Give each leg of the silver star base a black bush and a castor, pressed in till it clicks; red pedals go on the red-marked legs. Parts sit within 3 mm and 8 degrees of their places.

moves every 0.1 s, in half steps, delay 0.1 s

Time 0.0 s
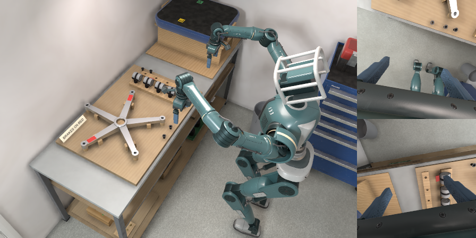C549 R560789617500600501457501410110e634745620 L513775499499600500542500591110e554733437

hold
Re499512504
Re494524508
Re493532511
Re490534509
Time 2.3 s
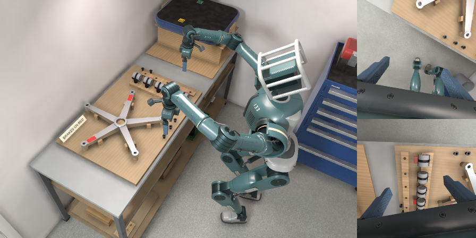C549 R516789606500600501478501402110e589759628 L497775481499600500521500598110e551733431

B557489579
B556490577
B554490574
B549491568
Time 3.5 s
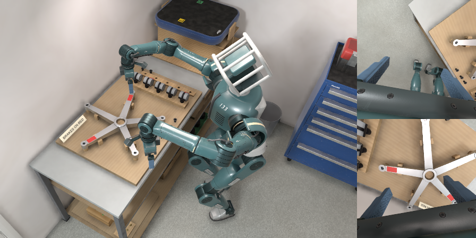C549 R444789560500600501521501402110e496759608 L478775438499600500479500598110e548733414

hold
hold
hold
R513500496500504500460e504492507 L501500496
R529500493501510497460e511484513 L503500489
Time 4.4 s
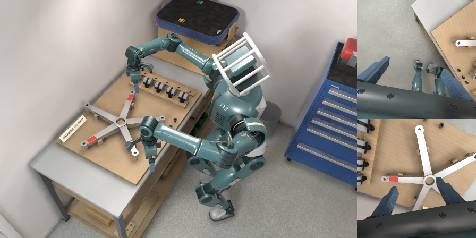C549 R455788557502600501508501400076e499754612 L479775434499600500479500598110e550734413

R596500473499534492500e518490524 L502500493
R598500472499534492500
R594500474499534492500
R587500476498532492500
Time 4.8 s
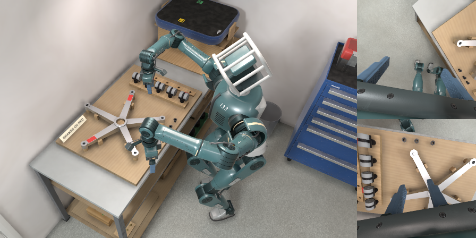C549 R475789552507600500483501401044e503751617 L479775433499600500479500598110e551734412

R577508477498528494500
R567522478498526494500
R557548481496528493500e507510515
R549570484496532493500e504522518
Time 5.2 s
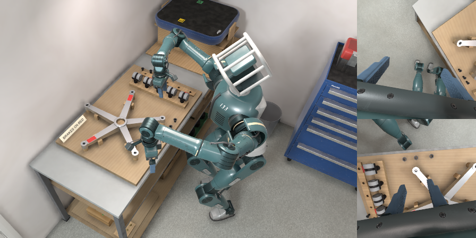C549 R491792547510599496463501407044e505751620 L480775433499600500479500598110e551734412

R540586487496534493500e499538515
R530596488496534493500e497544516
R520600491496536493500
R515600493496536495500
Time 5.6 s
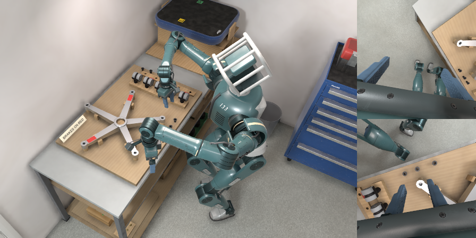C549 R499811544514599491442500419044e505757623 L479775433499600500479500598110e551734412

R510596497496534495500
R505586496494530496500
R503574497495526497500
R501564497496524499500e502524508
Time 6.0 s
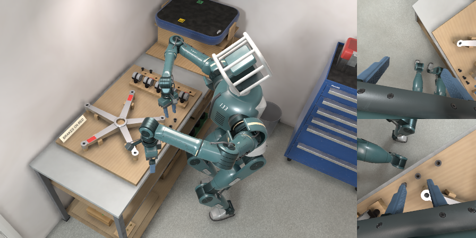C549 R501830543514598484424501435044e505767625 L479775433499600500479500598110e551734412

R499552498497520499500e501516504
R500542500497514499500
R500530500497510499500
R500518500
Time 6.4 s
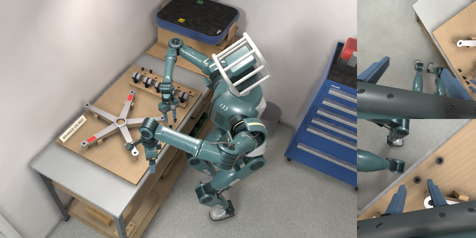C549 R501841543513597480416500445044e505771626 L479775433499600500479500598110e551734412

R500510500500502500500
hold
hold
hold
R504512494
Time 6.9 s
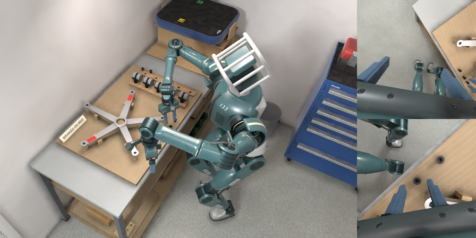C549 R501842543513597480415500447044e506772627 L479775433499600500479500598110e551734412

R508526491
R506538494500502500500
R503540497
R502536499
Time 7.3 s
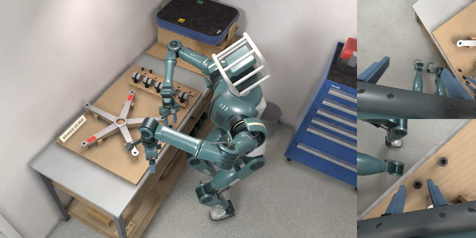C549 R502848542513597480415500447044e504774625 L479775433499600500479500598110e551734412

R500530500
R500522500
R500514500
R500506500
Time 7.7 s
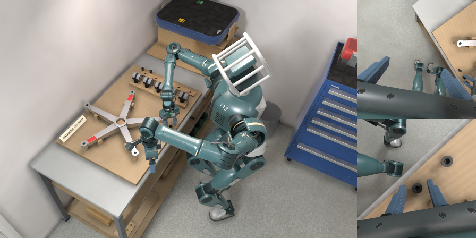C549 R502854542513597480415500447044e503778624 L479775433499600500479500598110e551734412

hold
hold
R500500500500500500460
R500500500500500500460
R500500500500500500460
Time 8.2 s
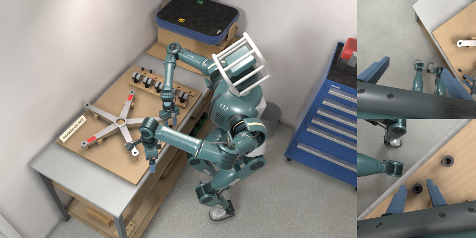C549 R502854542513597480415500447038e503778624 L479775433499600500479500598110e551734412

R500500500500500500466
hold
hold
hold
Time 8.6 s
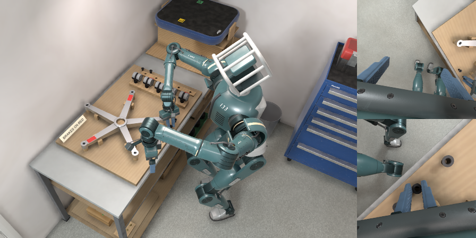C549 R502854542513597480415500447021e503778624 L479775433499600500479500598110e551734412

hold
R500486500
R500470500500502500500
R497452497500510500500e504474505 Le502500499
R493442492500516500500e503472501
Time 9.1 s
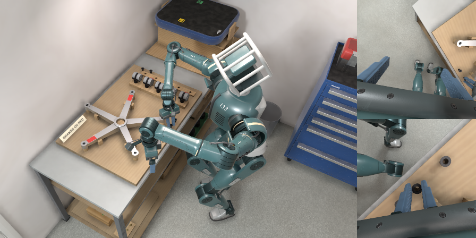C549 R502850542512597479414500449021e504777625 L479775433499600500479500598110e551734412

R484436482500520500500e497468497
R474438471499522498500
R461448456499522498500
R449464445500524500500
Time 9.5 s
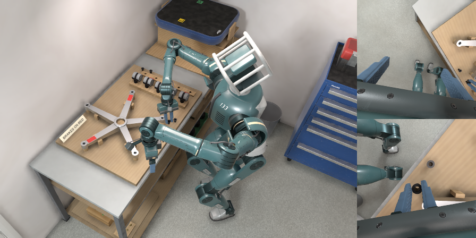C549 R498837537510597477408500462021e503770623 L480775433499600500479500598110e551734412

R439480434500528500500
R432492425500530500500
R429500422500530500500
R429500422499528503500e469496424
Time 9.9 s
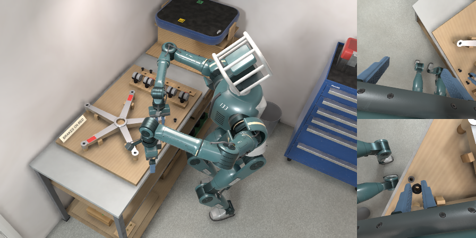C549 R485834523505597477402501481020e496768611 L479775433499600500479500598110e551734412

R429500424499528503500e474494420
R430500426498530501500
R434500431500528500500
R440500438500524500500
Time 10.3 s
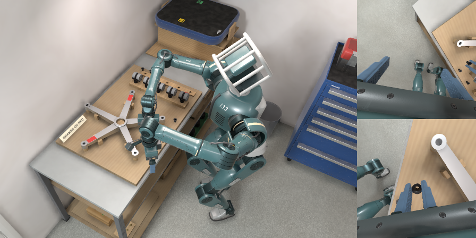C549 R470834507500597476400501502020e490768594 L479775433499600500479500598110e551734412

R449500445501520502500
R455502452499518503500
R462500462499516503500
R471500469500512500500
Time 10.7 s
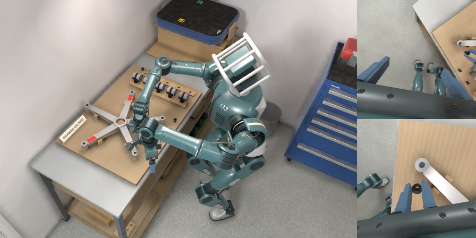C549 R459834496496597476401500517020e488769580 L479775433499600500479500598110e551734412

R479500480500508500500
R487502487500506500500
hold
R497500499
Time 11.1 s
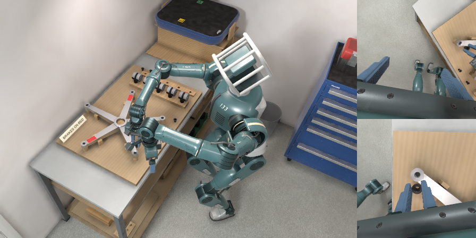C549 R456834492495597476403500523020e488770573 L479775433499600500479500598110e551734412

hold
hold
R497502490
R494504483
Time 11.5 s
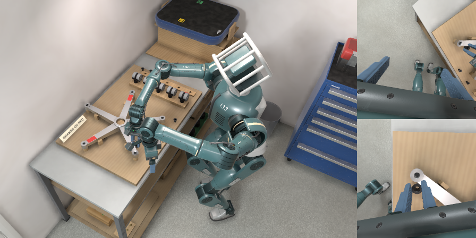C549 R455834492495597476403500523020e488770573 L479775433499600500479500598110e551734412

R493506477
R491508478
R494512483
R497518490
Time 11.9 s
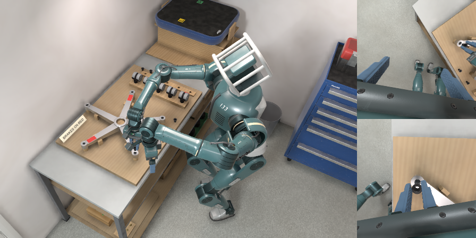C549 R453835487495597477403500523020e488771568 L479775433499600500479500598110e551734412

R499522496
R498524501
R498524501
R500526500
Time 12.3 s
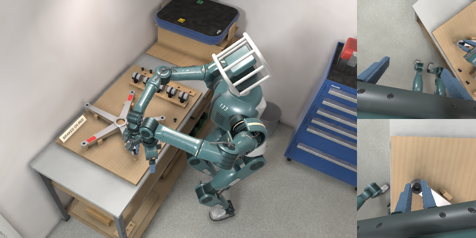C549 R453840487495597477403500522020e488774566 L479775433499600500479500598110e551734412

R500524500
R500516500
R500508500
hold
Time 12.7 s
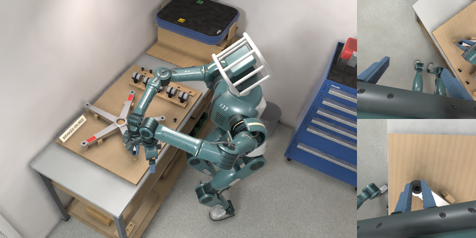C549 R453844486495597477403500522020e488776566 L479775433499600500479500598110e551734412

hold
R500502500500500500513
R500498500500500500524
R501488502500502500500
R503474503502504499500
